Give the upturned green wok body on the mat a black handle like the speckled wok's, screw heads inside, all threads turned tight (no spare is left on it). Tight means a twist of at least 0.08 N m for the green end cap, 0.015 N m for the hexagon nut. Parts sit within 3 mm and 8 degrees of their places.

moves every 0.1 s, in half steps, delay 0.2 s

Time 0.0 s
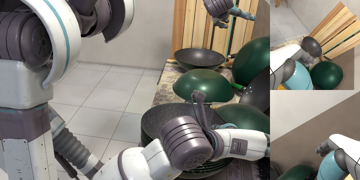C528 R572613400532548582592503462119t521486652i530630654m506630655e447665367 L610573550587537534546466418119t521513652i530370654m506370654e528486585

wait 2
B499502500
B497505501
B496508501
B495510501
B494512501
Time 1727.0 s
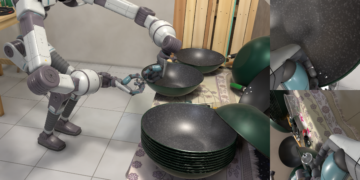C528 R516678622588453506540566436000t524543633i527573635m509554592e397650557 L518678624414546479466417456000t524455634i527431635m509445581e520615732

R502500500474514491500
R502500500485510495500
hold
hold
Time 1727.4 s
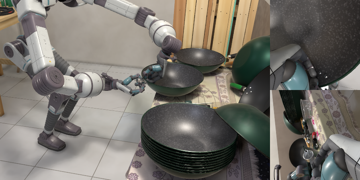C528 R517678622586450507536551422000t524543633i527573635m509554592e401652561 L518678624414546479466417456000t524455634i527431635m509445581e520615732

hold
Rt500503500i500497501
R500500502t500505500i500496501
Ri500495500
Rt500504500i500495500
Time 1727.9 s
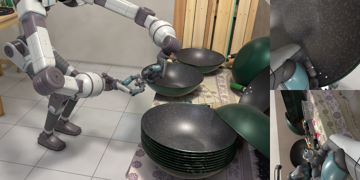C528 R517678623586450507536551422000t524547633i527570636m509554592e401653561 L518678624414546479467417456000t524455634i527431635m509445581e520615732

Rt500500499i500498499
R502500500502498500500t501503498i501495497m500500498
R502500502513492504500t501506496i501493495m500499496
R500500502526488507500t501505497i501495496
R498500502535484509500t501506497i501494497m500500496
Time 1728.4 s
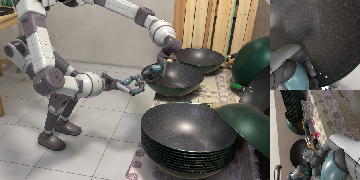C528 R517678623586450507537555425000t524546633i527569636m509554591e400652560 L518678624414546479467417456000t524455634i527431635m509445581e520615732

R498500502536482509500t501507496i501493496m500500496
R500498502535482509500m500500496e484474471
R500498500533482510500t502507496m500500496
R500498500533484510500m500500496
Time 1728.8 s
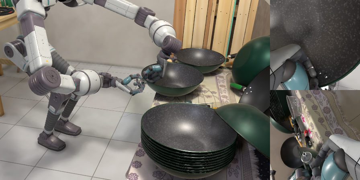C528 R517678623588453505541572444000t524546633i527569636m509554586e396648555 L518678624414546479467417456000t524455634i527431635m509445581e520615732

R500498500535484509500m500500496
R500498498535482509500
R500498498531484510500m500501497
R500498498518490507500 L500500500
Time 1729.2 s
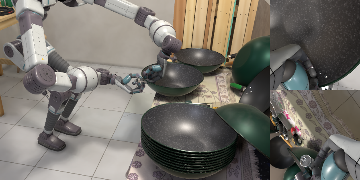C528 R517678623591459504541587473000t524547633i527569635m509554581e392643549 L518678624414546479467417456000t525455634i527431635m509445581e520615732

hold
R500500498500498500500m500502499
Rt502504498i501495497
Ri501496498
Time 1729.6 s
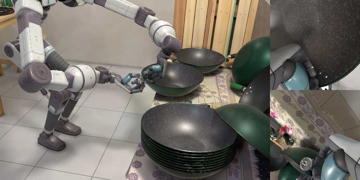C528 R517678623592461505540590482000t523547633i527569636m509555579e390641547 L518678623414546479467417456000t525454634i527431635m509445581e520615732

Rt501503498
Rt500501499i500499499m500499500
Rt500499500i500501500
hold
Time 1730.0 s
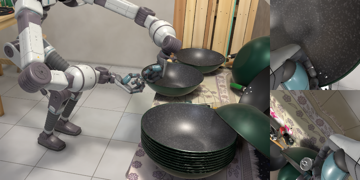C528 R517678623592461506540590482000t524547633i527569636m509556578e390641547 L518678623414546479467417456000t525454634i527431635m509445581e520615732

Rt500498500i500501500
Rt500497500i499503500m500500502
Rm500500503
Rm500500507
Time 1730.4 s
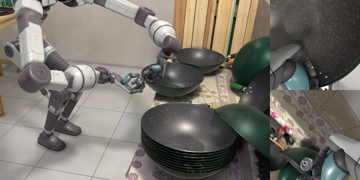C528 R517678623592461505540590482000t523545633i527571635m509555579e390641547 L518678623414546479466417456000t525454634i527431635m509445581e520615732

R500500500498502500500i500501500m500500507
R500502500489506496500t501500501m500500507
R498502500478510494500m500500507e518514517
R498502500472514493500m500499506
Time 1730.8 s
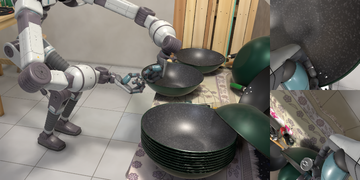C528 R517678623592460505540590480000t523544633i527573636m509555586e391642548 L518678623414546479466417456000t525454634i527431635m509445581e520615732

R500500502472514491500
R500502502472514491500
R500502500472514491500
R502502500472514491500
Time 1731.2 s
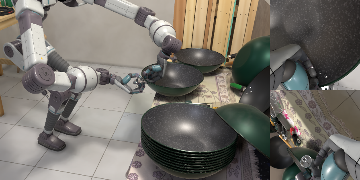C528 R516678623590457505541581459000t524544634i527573636m509554592e394646552 L518678623414546479466417456000t525454634i527431635m509445581e520615732

R502502500472514491500
R502500500474514493500
R502500500474514493500e521514524
R502500500472516491500
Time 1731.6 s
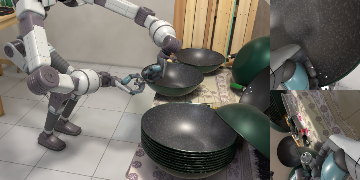C528 R516678623588453506540566436000t524544634i527573635m509554593e398650557 L518678623414546479466417456000t525454634i527431635m509445581e520615732

R504500499474514491500
R502500502485508495500
hold
hold
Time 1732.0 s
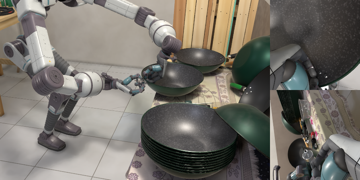C528 R517678623586450507536551422000t524544634i527573635m509554593e401652561 L518678623414546479466417456000t525454634i527431635m509445581e520615732

hold
R500500500t500503500i500497500
R502502498t500505500i501495500
hold
R500500500t500504500i501495500
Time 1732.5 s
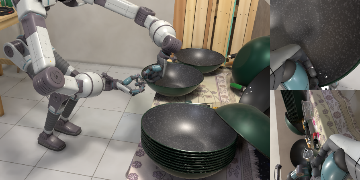C528 R517678623586450507536551422000t524546634i527570635m509554593e401653562 L518678623414546479466417456000t525454634i527431635m509445581e520615732

Rt500501499i500498499
R502500500502498502500t500504497i500496497m500500498
R502498500513492504500t501507495i501493495m500499496
R500498502526488507500
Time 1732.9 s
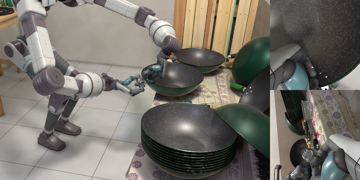C528 R517678622586450507536552423000t524546634i527569636m509554592e401652561 L518678623414546479467417456000t525454634i527431635m509445581e520615732

R498500502535484509500t501508496i501492496m500500496
R498500502535482509500m500500496e484478471
R498498500535482509500t502508496m500500496
R500498500535484509500m500500496
